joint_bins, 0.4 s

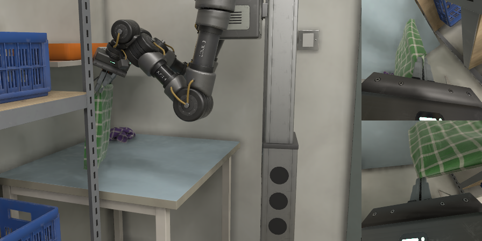R joints 19 1 -35 116 2 -94 27, 532 -38 1095, 59 21 -78, -18 98 13, 2. L joints 6 2 -11 134 9 -109 -58, 466 210 1096, 51 -9 -86, 77 48 41, 2. Torso joints 945. Base. Camera -79 1489 1236, 21 -96 -18, -98 -21 -1

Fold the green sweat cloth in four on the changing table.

128 128 127 128 128 128 129 4 128 128 128 128 128 128 128 7 128 128 128 128
